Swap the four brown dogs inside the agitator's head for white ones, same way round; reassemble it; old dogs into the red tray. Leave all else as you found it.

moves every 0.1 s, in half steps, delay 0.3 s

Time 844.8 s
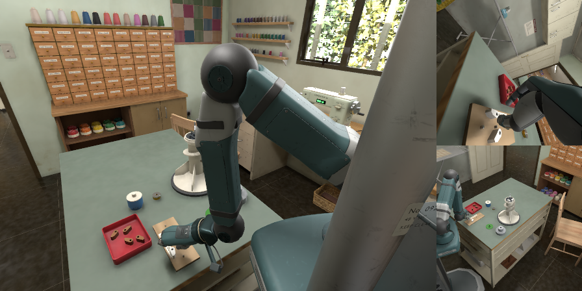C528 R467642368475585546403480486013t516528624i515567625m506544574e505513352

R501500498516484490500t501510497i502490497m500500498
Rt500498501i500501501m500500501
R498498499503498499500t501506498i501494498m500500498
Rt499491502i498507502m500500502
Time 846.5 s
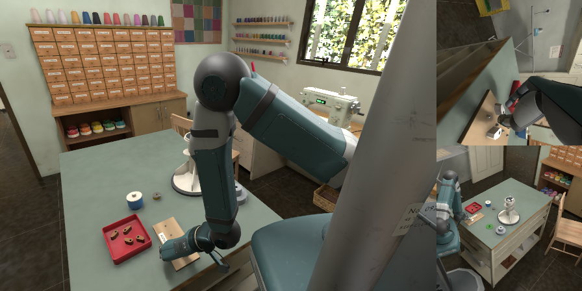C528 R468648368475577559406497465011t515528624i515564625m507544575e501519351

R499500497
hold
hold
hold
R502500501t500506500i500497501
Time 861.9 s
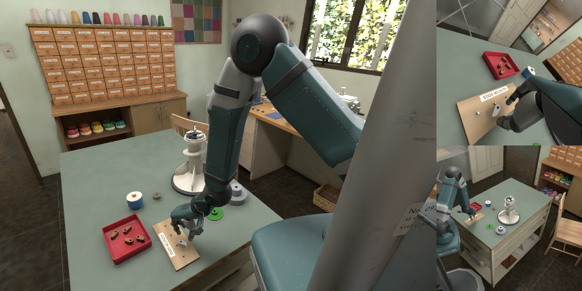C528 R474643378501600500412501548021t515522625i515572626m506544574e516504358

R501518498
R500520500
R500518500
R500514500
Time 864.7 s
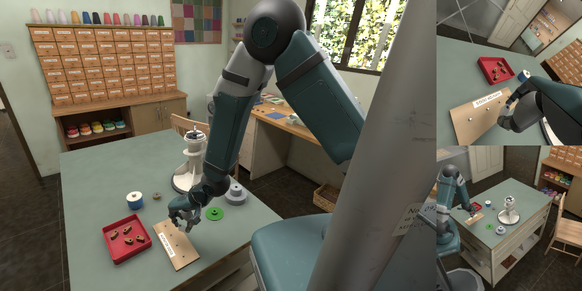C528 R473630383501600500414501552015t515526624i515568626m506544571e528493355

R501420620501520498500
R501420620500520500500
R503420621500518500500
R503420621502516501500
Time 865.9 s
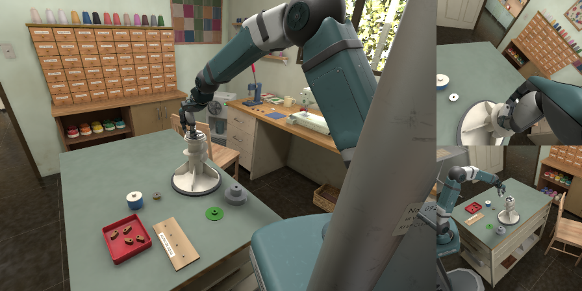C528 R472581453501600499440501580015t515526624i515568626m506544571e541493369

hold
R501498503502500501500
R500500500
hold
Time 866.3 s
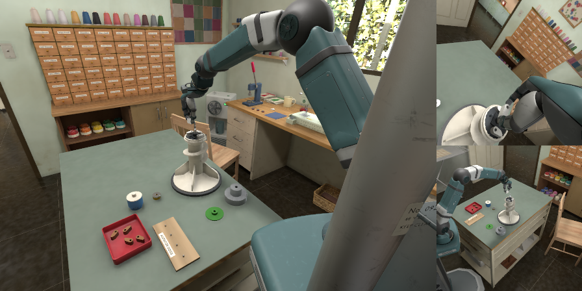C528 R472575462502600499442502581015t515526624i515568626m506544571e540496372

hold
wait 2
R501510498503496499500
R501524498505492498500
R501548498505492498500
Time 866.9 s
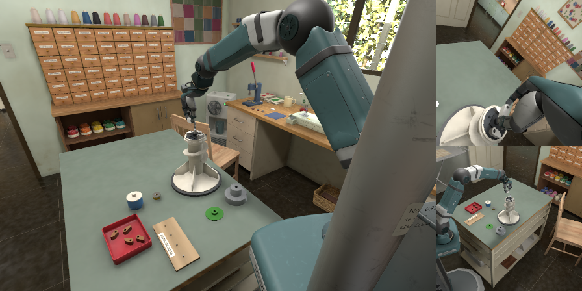C528 R472575462501600500442501581015t515526624i515568626m506544571e540496372

R500562500
R500562500501498498500
R500546500
R503532499
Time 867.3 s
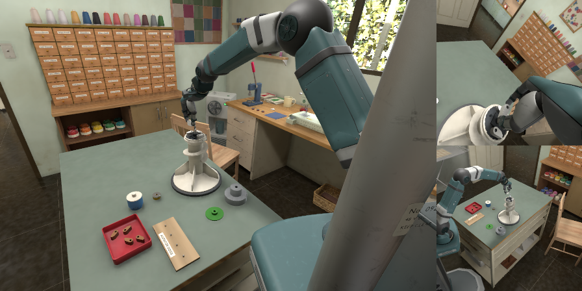C528 R472581462502600503439499579015t515526624i515568626m506544571e539497373

R501522498
R500518500
R500516500
R502510501
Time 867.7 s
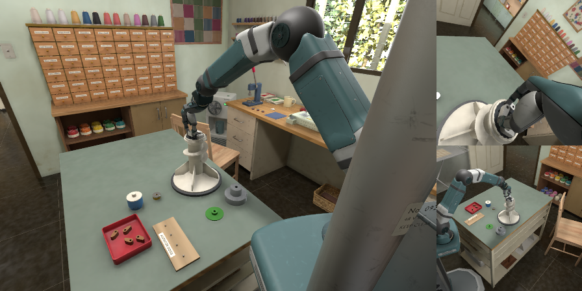C528 R473590462503600503438500579015t515526624i515568626m506544571e537499375

hold
R500500500
hold
hold
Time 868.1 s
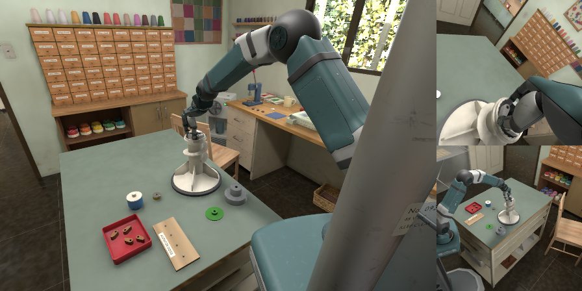C528 R473593462503600503438500579015t515526624i515568626m506544571e537500376

hold
Rt500502500i500498500
Rt501500500i500499500
Rt500498500i500502500
Rt500496500i500504500
Ri500503500
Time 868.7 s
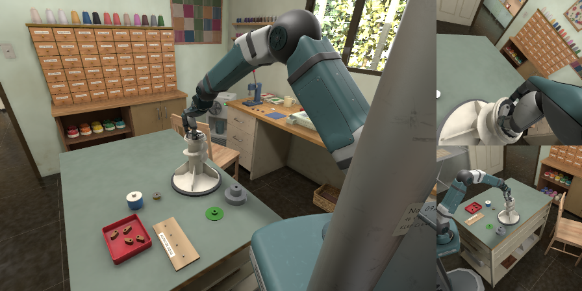C528 R472593462503600503438500579016t515526624i515569626m506544571e537500376

Rt500498500i500502500m500500501
Rm500500502
hold
R498494499m500500502
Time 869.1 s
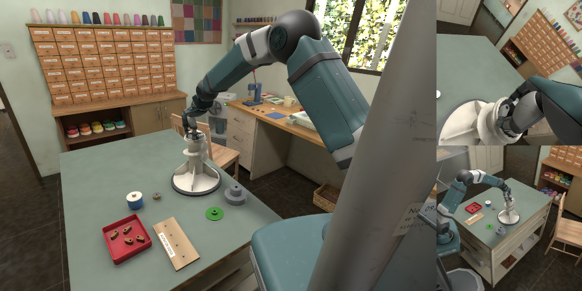C528 R472593462503600503438500579021t515522624i515572626m506544572e537500376

R498482499m500500502
R501460498
R503438499
R500432500
R500446500
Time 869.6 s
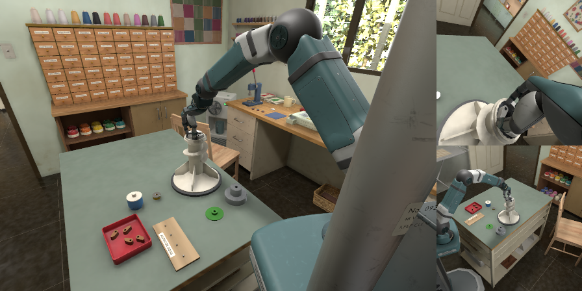C528 R472589462503600503438500579021t515522624i515572626m506544574e538499375

R500468500
R500486500500500500500
hold
R502500501
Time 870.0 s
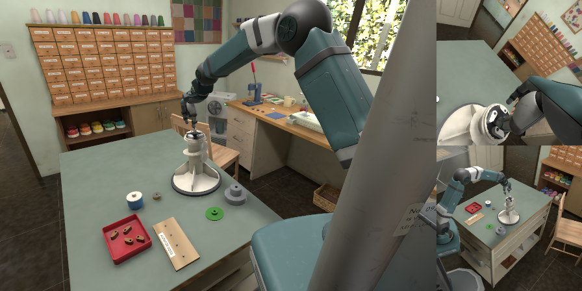C528 R472578461503600503438499579021t515522624i515572626m506544574e540496372

hold
hold
R500500500
hold
R498500499
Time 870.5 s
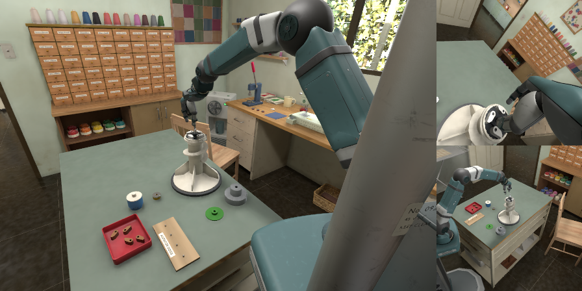C528 R472578462503600503438499579021t515522624i515572626m506544574e540496372

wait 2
R510500489i500499500
R516502475
R528516454
R536538433499502502500
R543572423
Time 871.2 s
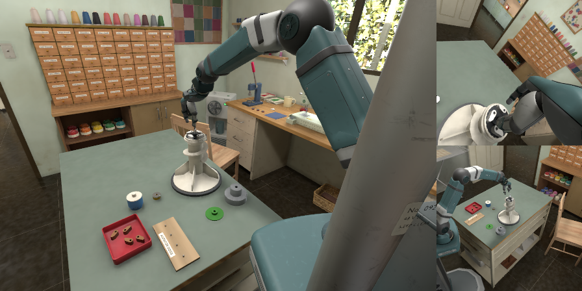C528 R474578459503600503438499579021t515522624i515572626m506544574e541494370

R544598421497500501500
R545614422
R545614422497502501500
R545614422
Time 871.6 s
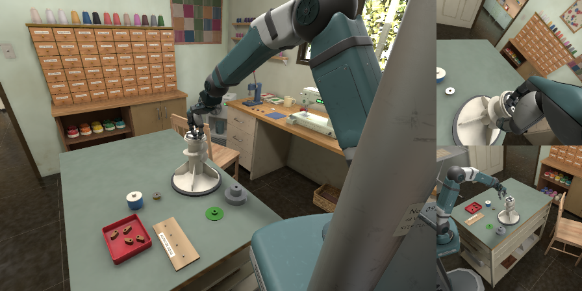C528 R482591445502600503439499579021t515522624i515572626m506544574e544489364

R544614421497500501500
R544614421497500501500
R543612423
R536604437
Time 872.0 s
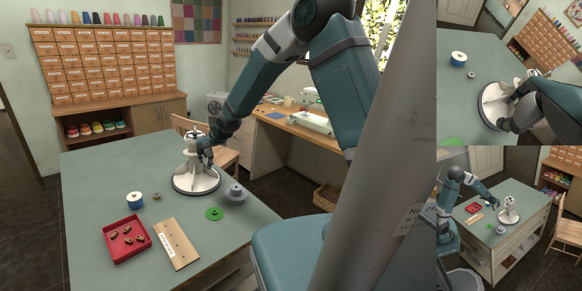C528 R491615429501600501439499579021t515522624i515572626m506544574e542491366

R523592456
R511570476498500499500
R504546491
R503522499
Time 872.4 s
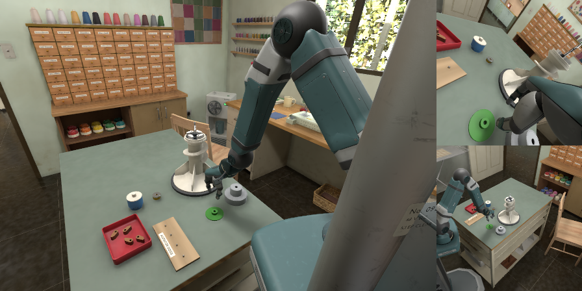C528 R498636416500600500439500579021t515522624i515572626m506544574e535500374

R500506500
hold
hold
hold
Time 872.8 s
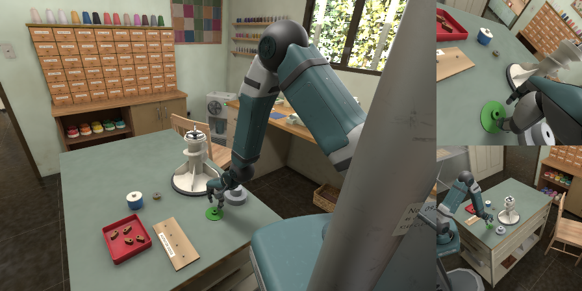C528 R499643414500600500439500579021t515522624i515572626m506544574e532504377

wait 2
R500510500
R500520500
R500530500
R500534500
R500532500
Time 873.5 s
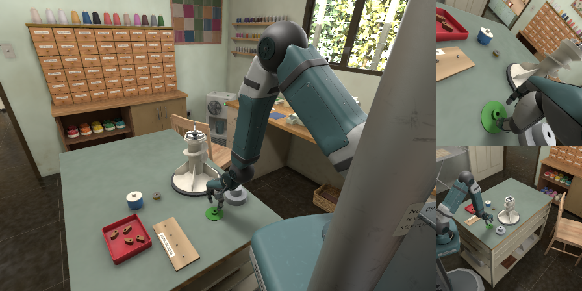C528 R499644414500600500439500579021t515522624i515572626m506544574e531506378

R500524500
R500512500
R500504500
hold
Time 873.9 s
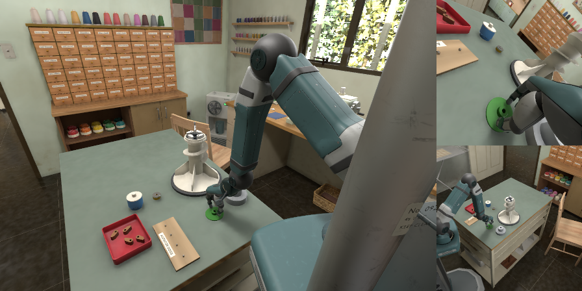C528 R499651415500600500439500579021t515522624i515572626m506544574e529511382

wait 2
Rt500505500i500493500
R500500500500500500500
Ri500493499
Rt500504500i500493499
Rt500504500i500494500
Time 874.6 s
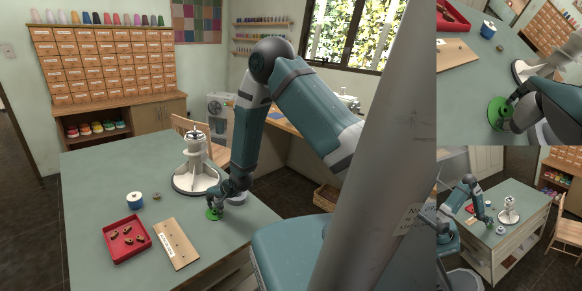C528 R499651415500600500439500579017t515524624i515569626m506544574e529511382

Rt500504500i500498500
Rt500503499i500498499
Rt501506498i501495498m500500497
Ri501494498
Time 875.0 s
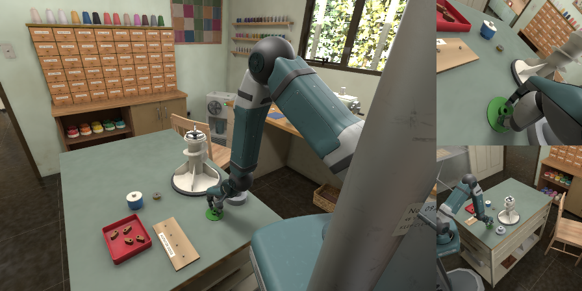C528 R499651415500600500439500579011t515527625i515562626m507544574e529511382

Rt501507498i501493498m500500497
R500494500t501507499m500500497
R500484500m500500497
R500470500m500500497
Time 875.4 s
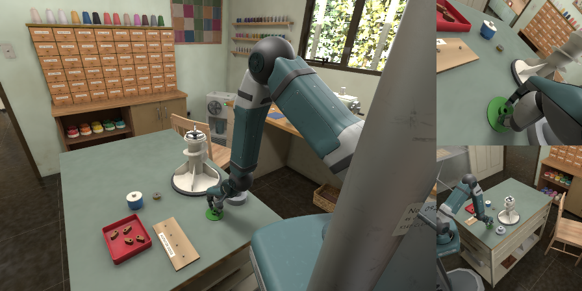C528 R499651415500600500439500579010t515529624i515562625m507544572e529512382

R500458500
R497438505m500500497
R493414514
R487392533500502500500
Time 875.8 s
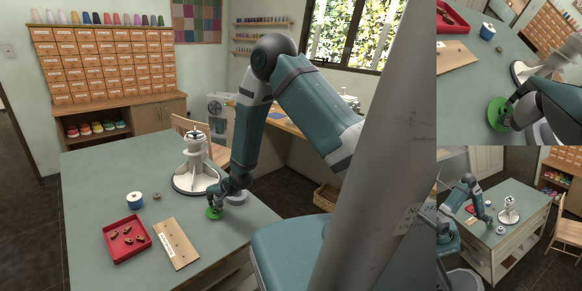C528 R499647415500600500439500579010t515529624i515562625m507544568e531507379

R480384552500504500500m500500498
R474382565500504500500
R471384571500504500500
R470384574500504500500
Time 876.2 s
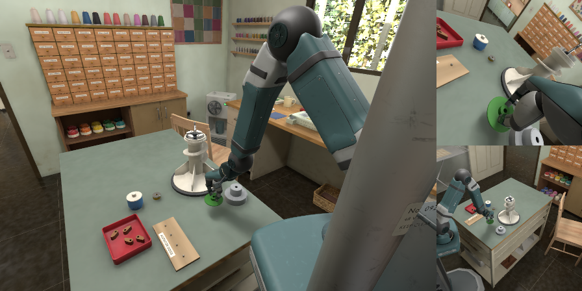C528 R497629419500600500440500580010t515529624i515562625m507544566e540494369

R470384574500504500500
R468384573500504500500
R470386574500504500500
R470392579
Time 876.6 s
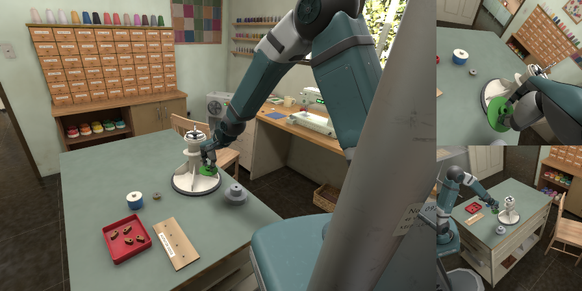C528 R491605434500600500442500582010t515529624i515562625m507544564e546488362

R466400586502504501500
R465422589
R464454587500504500500
R470480574
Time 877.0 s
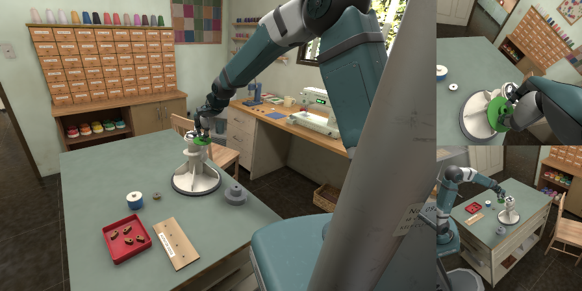C528 R484582449500600500444500583010t515529624i515562625m507544564e547488364

R478496552
R489498528
R497500512
R498500504
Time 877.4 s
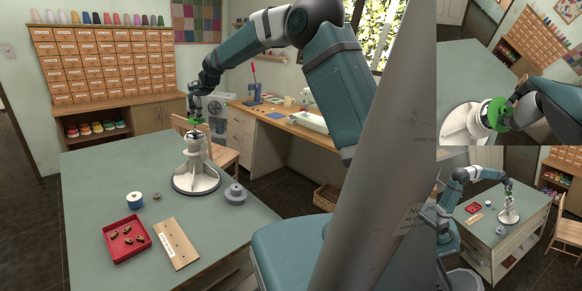C528 R477573465501600499446501584010t515529624i515562625m507544564e542496373

R500500500502500501500
hold
hold
R500500500
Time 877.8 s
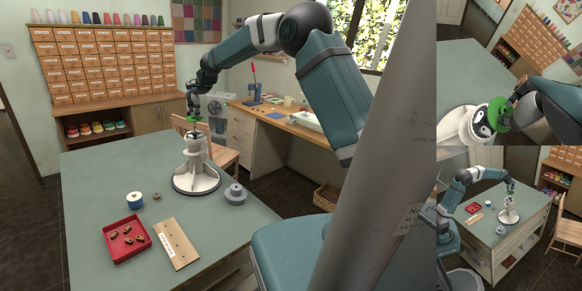C528 R476573468500600500446500584010t515529624i515562625m507544564e541497374

hold
hold
hold
R500508500
R502520501
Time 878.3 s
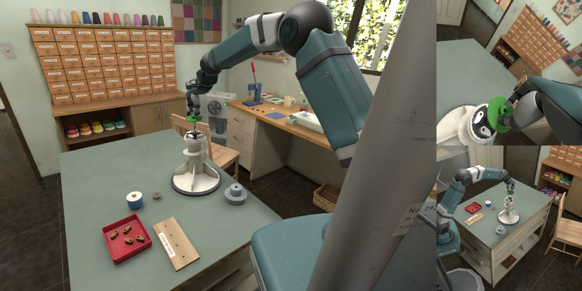C528 R476573468500600500446500584010t515529624i515562625m507544564e541497374

R502528501
R500528500
R500530500
R500530500
R500530500
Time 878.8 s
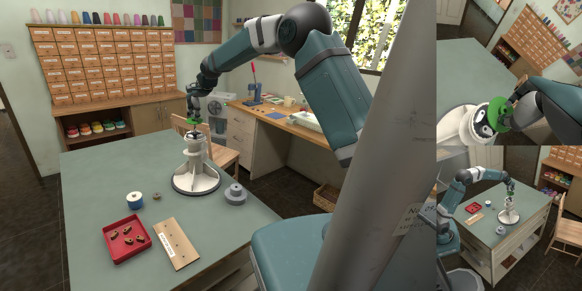C528 R476577468500600500446500584010t515529624i515562625m507544564e540498375

R500530500
R502528501
R502526501
R502524501
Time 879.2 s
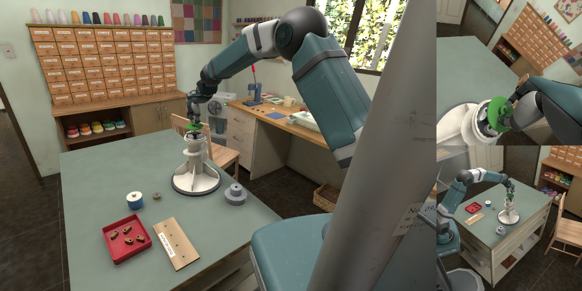C528 R476583468500600500446500584010t515529624i515562625m507544564e539499376

R500520500
R500512500
hold
hold
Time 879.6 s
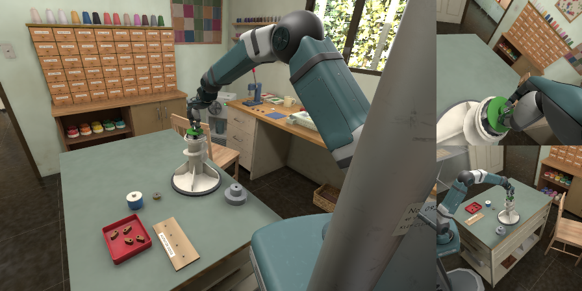C528 R476589468500600500446500584010t515529624i515562625m507544564e539501378

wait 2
Rt501503499i501497499
Rt500499500i500499500
Rt500498500i500502500
Rt500496500i500504500
Rt500490500i500512500m500500502
Rt501487500i500515500
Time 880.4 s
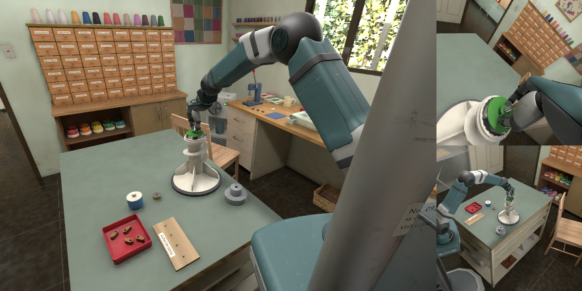C528 R476590468500600500446500584011t515528624i515563625m507544564e539501378

Rt501488500i500514500m499499508
Rt500491500i499510500m499499508
R498500499t500498500i500504500m499501508
Rt500503500i500497500m500501506
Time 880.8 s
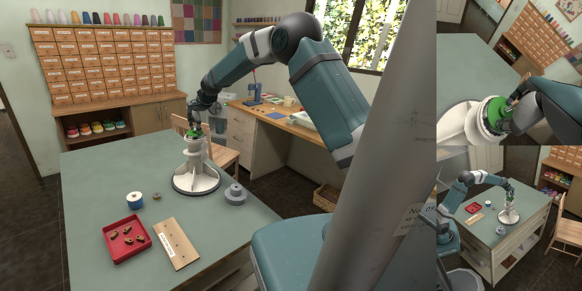C528 R476590468500600500446500584030t515516624i515577625m507544567e539501378

Rt500505500i500495500m500501505
Rm500500504
hold
Rt500507499i501492499m500499498
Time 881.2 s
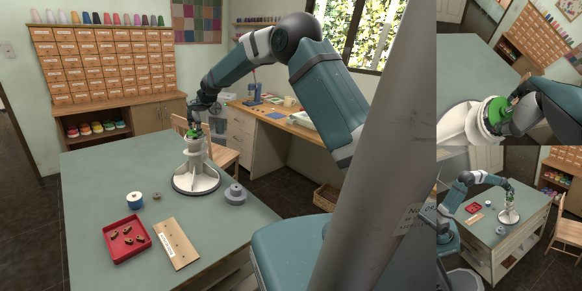C528 R476590468500600500446500584031t516516624i515578625m506544576e538501378

Rt501517497i502483497m500500497
Rt502524494i503476494m500499497
R500494500t500494501i499506501m500500498
R501480498500500500500t499487502i498514502m501500498
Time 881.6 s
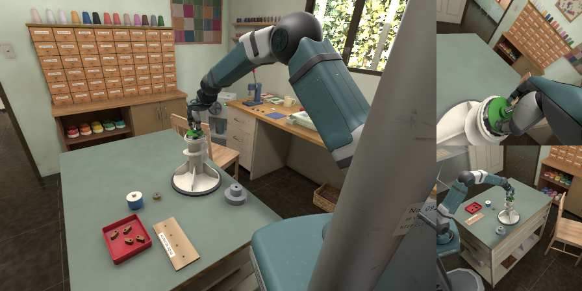C528 R476590468500600500446500584018t516524623i516570624m506544576e538501378

R501464498t499485502i498516502
R503454499t499493501i499506501
R504450502t500499500i500500501
R503452504i500498500
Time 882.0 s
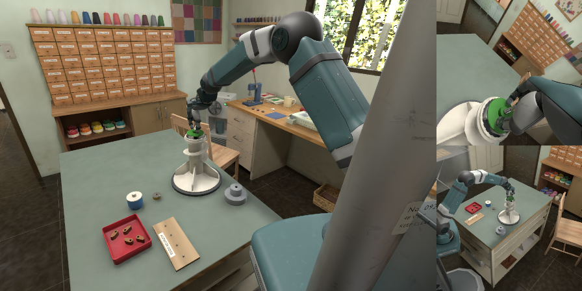C528 R476586468500600500446500584027t515518624i515576625m506544574e539500377

R498458499
R492472494500498500500t500501500
R482500483500496500500
R466534473500492500500
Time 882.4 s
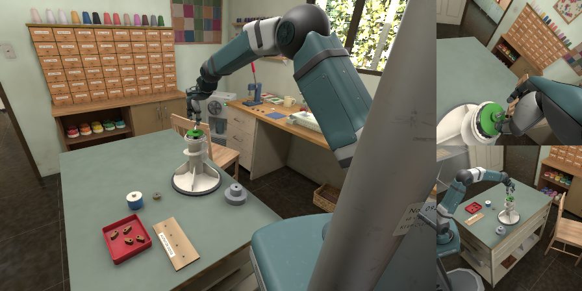C528 R476577468500600500446500584028t515517624i515576625m507544574e540497375

R452568462500490500500
R439594451500488500500
R432610442500486500500
R429614440500484500500
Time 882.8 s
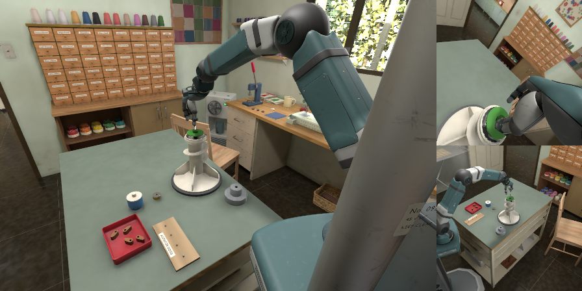C528 R470582463500600500442500581027t515518624i515576625m507544574e538498374

R427614439500484500500
R425614438500484500500
R426614437500484500500
R426614437500484500500
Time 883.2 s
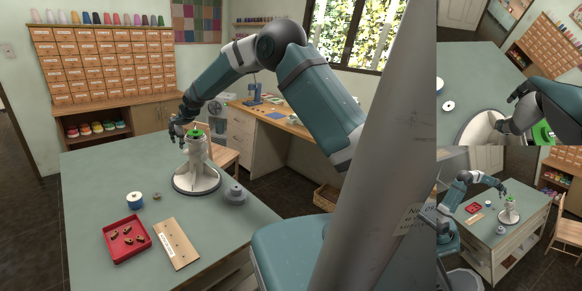C528 R456605451500600500433500575027t515518624i515576625m507544574e528506376

R433610444501486503500
R449602458501490503500
R468582474501494503500
R484558486
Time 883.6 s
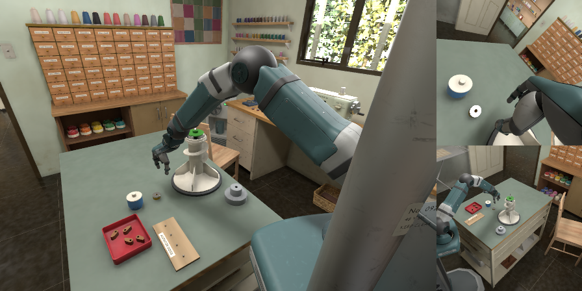C528 R441628439501600500426501567027t515518624i515576625m507544574e516519377

R494530493
R499512497500500500500
hold
hold
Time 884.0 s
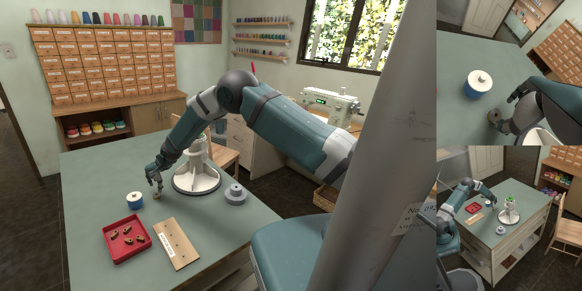C528 R437641436500600500424500565027t515518624i515576625m507544574e511528378

hold
hold
hold
R502500501
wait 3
R502508501
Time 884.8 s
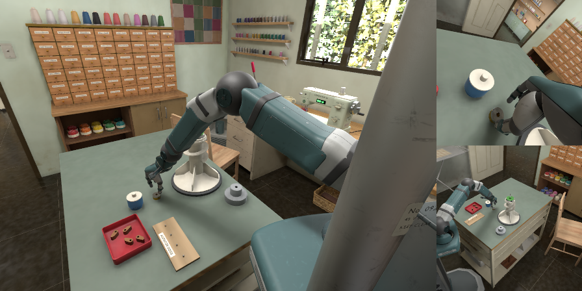C528 R437642436500600500424500565027t515518624i515576625m507544574e511529378

R502518501
R502528501
R500530500
R500528500
R500520500
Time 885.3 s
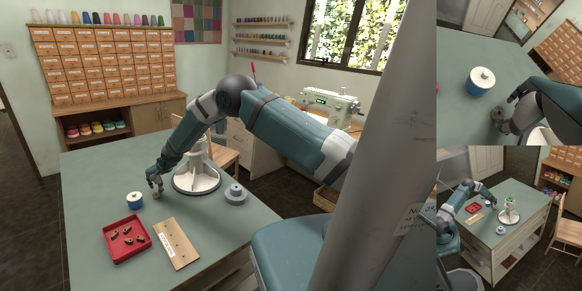C528 R437645436500600500424500565027t515518624i515576625m507544574e510531379

R502512501
hold
R500500500
hold
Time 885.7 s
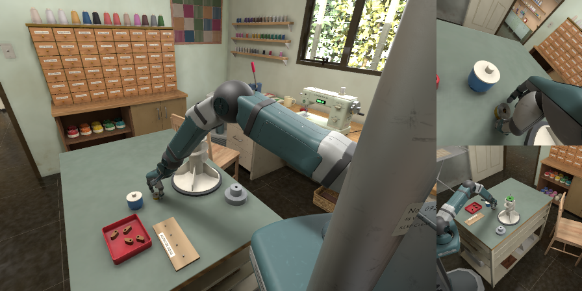C528 R438650436500600500424500565027t515518624i515576625m507544574e509534380

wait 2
Rt500505500i500495500
hold
Ri500495500
Rt500504500i500495500
Rt500504500i500495500
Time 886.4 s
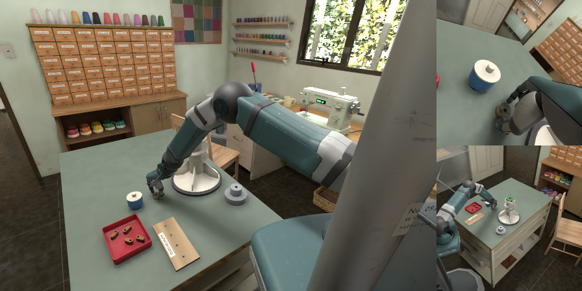C528 R437650436500600500424500565023t515521624i515573625m507544574e509534380

Rt500504500i500495500m499500501
Rt500501500i500499500
Rt500504499i500495499m500500499
Rt500505499i501495499m500500497
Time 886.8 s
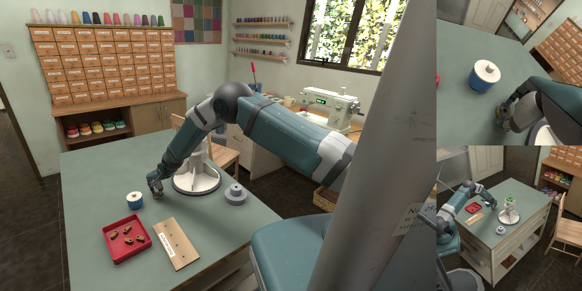C528 R437650436500600500424500565017t515524625i515568626m507544574e509534380

Rt500506499i501493499
R500494500m500500497
R501482498m500500497
R500466500t501506499m500500497
